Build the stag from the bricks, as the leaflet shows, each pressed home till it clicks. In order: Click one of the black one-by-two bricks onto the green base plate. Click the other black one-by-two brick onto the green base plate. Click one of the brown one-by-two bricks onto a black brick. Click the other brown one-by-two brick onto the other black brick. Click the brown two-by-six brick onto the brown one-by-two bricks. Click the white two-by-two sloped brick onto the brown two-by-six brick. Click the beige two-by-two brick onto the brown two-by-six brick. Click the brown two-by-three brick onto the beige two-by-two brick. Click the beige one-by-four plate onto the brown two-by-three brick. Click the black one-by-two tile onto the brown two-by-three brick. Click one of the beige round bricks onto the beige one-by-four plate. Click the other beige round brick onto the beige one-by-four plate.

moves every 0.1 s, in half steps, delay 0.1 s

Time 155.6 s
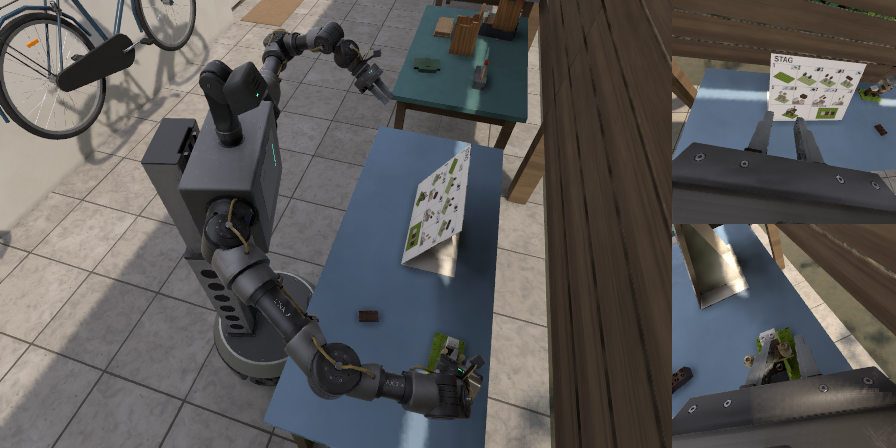C551 R584758340542561567585500447029e494696310 L544694548571557460451500413030e443673603

R483410471
R466408449500500500540
R455414430500500500540
R451426424500500500540
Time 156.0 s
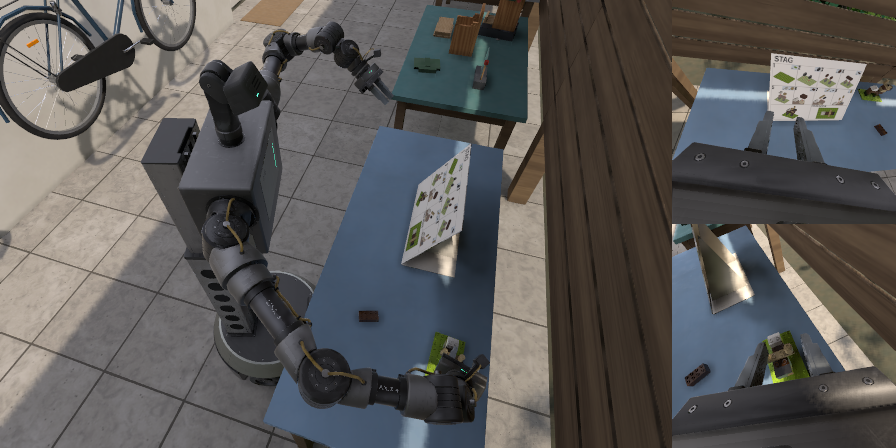C551 R579741332543561567584500446061e487686303 L544694548571557460451500413030e443673603

R458442432500500500539
R468456448
R482474473
R492488489
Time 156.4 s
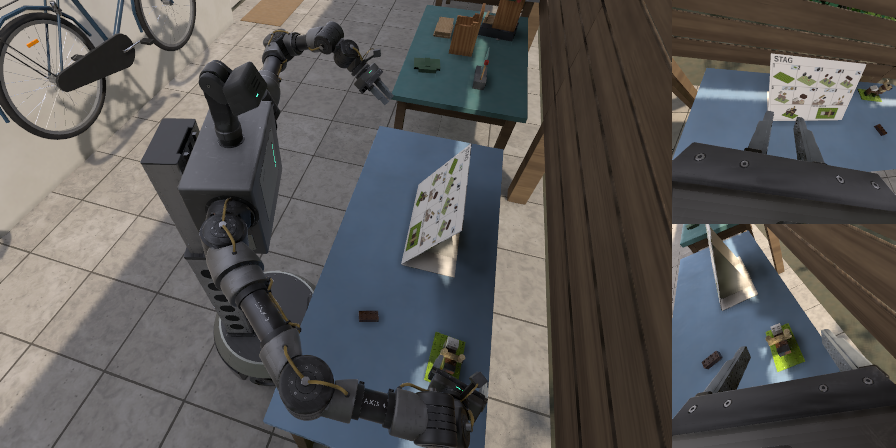C551 R572732322543561567584500446100e483681299 L544694548571557460451500413030e443673603

hold
hold
hold
hold
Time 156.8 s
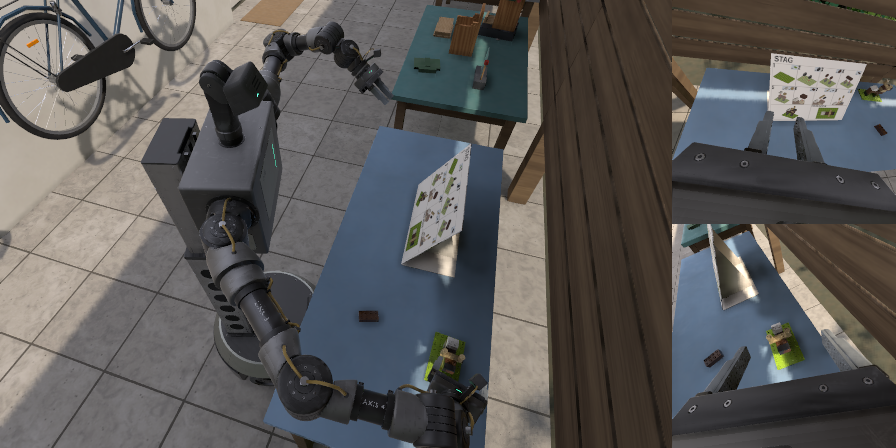C551 R572732321543561567584500446100e482680298 L544694548571557460451500413030e443673603

hold
hold
hold
hold
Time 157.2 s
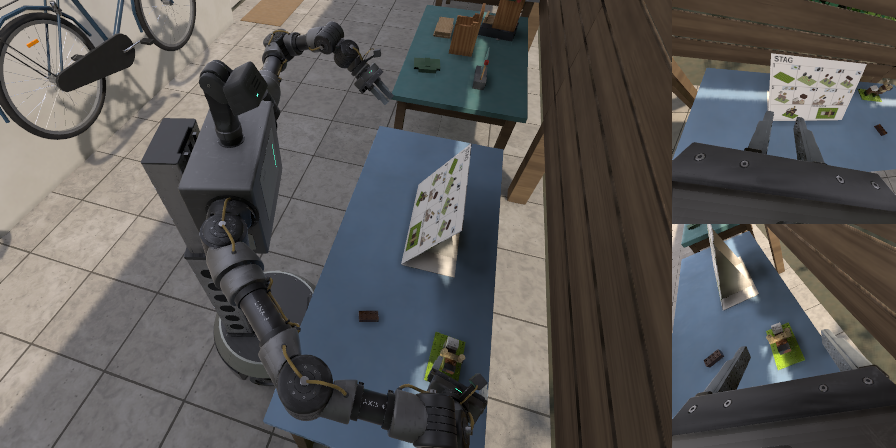C551 R572732321543561567584500446100e482680298 L544694548571557460451500413030e443673603

hold
R500500500
done
